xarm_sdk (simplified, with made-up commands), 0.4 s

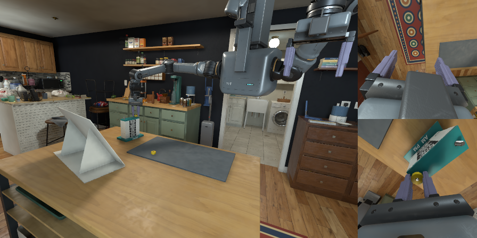R 430 -621 174, 0 0 -100, 93 -38 0, 28. L 542 374 470, 0 0 -100, 0 -100 0, 94. Base. Camera 1086 425 432, -72 -66 -23, -68 73 5
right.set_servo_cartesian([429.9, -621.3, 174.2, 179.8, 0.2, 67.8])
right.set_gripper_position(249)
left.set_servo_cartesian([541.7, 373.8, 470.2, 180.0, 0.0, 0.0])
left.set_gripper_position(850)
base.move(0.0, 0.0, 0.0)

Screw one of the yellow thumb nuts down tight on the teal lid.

right.set_servo_cartesian([429.9, -621.4, 174.2, 179.8, 0.2, 60.6])
right.set_gripper_position(144)
